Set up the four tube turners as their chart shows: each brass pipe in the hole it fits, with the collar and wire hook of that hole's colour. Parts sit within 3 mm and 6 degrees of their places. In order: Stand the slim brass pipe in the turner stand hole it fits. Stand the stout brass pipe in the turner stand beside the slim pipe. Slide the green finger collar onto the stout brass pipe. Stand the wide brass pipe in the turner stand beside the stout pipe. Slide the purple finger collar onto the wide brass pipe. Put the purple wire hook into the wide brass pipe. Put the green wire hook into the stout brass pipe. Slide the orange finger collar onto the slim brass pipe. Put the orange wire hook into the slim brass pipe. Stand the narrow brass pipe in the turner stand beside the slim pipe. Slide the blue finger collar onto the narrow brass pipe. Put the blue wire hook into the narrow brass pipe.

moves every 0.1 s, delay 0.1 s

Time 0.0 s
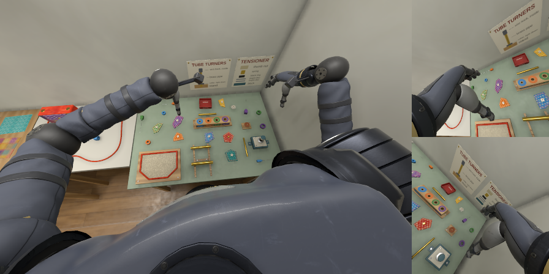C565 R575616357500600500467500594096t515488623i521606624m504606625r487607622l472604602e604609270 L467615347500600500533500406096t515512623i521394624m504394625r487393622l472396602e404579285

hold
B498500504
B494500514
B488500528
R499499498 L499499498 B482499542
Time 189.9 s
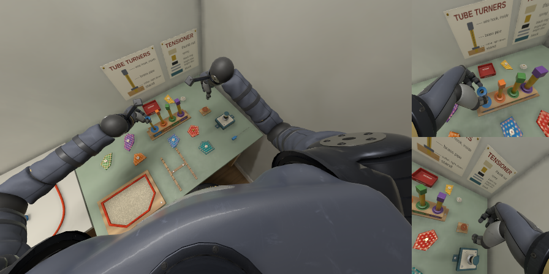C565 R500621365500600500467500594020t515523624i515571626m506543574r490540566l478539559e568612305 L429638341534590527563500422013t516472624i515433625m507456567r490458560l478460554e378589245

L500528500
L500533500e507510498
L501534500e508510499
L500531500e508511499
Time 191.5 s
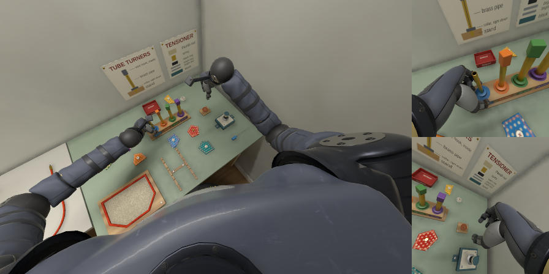C565 R500621365500600500467500594020t515523624i515571626m506543574r490540566l478539559e567613304 L429661341533590527563500422026t515482624i515426625m506457573r490458563l478460557e384598244

Re472515482 Lm500500501l501500501
Re472513483 Lt500499500r500501501
hold
Lr500501501l500501501
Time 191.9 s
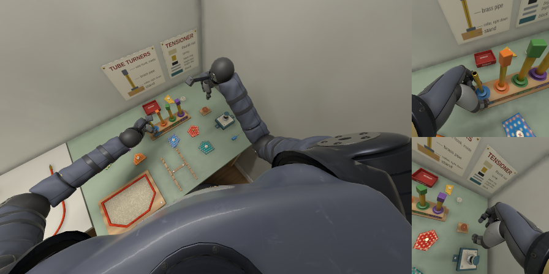C565 R500621364500600500467500594020t515523624i515571626m506543574r490540566l478539559e555619297 L429661341533590527563500422024t515480624i515426625m506457574r490459565l478460558e384598245

Re497501498
hold
hold
R503503497501499499500t500503500i500495500 L498497498
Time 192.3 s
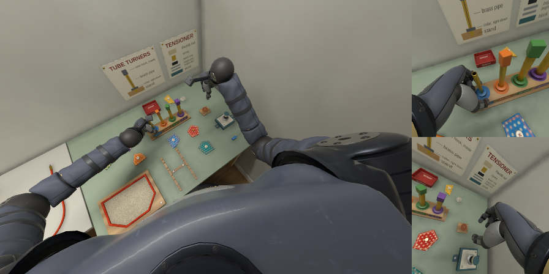C565 R500621365500600500467500594020t515523624i515571626m506543574r490540566l478539559e553620296 L429661341533590527563500422024t515480624i515426625m506457574r490460566l478461559e384598244

R507508494502498497500t500505500i500494500 L495493496
R512514488503497495500 L491488494
R517518484504497493500i500496499 L486485491
R523525479505495491500t500506499i500492498m500500498r500501499l501500499 L480482490
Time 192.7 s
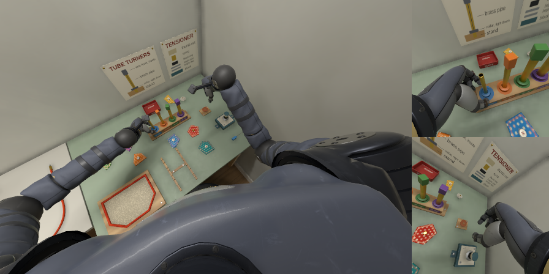C565 R504625361505600503464499593013t516527624i516566626m506543574r490540566l478539559e557622292 L426658339533590527563500422024t515480624i515426625m506457574r490460566l478461559e382596242

R526530475506494489500t499501500i499500500m500500499r500500501l500500501 L474481490
R529534472506493487500m500500501r500500501 L473483492
R531535471506493487500m500500501l500500501 L475488493
R531535471507493487500t500499500 L480492496
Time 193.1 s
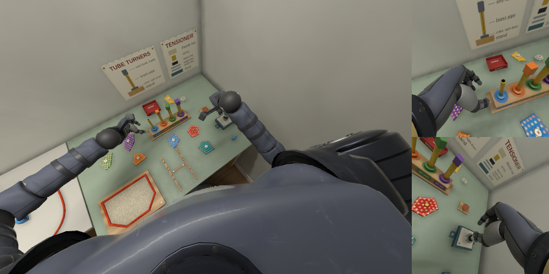C565 R516639351522597513455498589010t515529624i515565626m506543574r490540566l478539560e572624279 L415650336533590527563500422024t515480624i515426625m506457574r490460566l478461559e375589236

R531535471507493487500 L485496498
R530535472507493487500 L492498499e496493498
R529533473506494488500
R525529477505495490500
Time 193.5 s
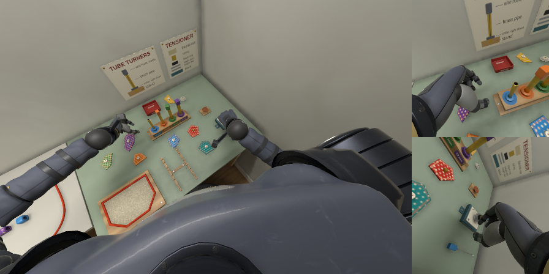C565 R530653339538589526446498584011t515528624i515565626m506543574r490540566l479539560e590620263 L410649335533590527563500422024t515480624i515426625m506457574r490460566l478461559e372585233

R520523482504496492500
R514516487503497494500
R509511491502498496500e509494494
R504505496501499498500
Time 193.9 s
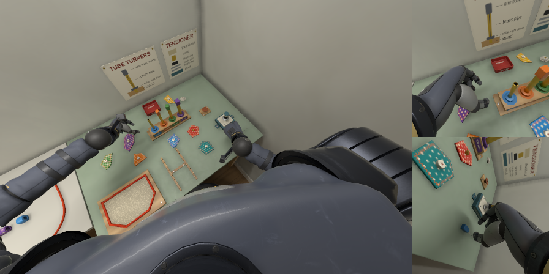C565 R538662332545583533441500581011t515528624i515565626m506543574r490540566l479539560e598615254 L410649335533590527563500422024t515480624i515426625m506457574r490460566l478461559e372585234

hold
hold
R500505500
R500511499
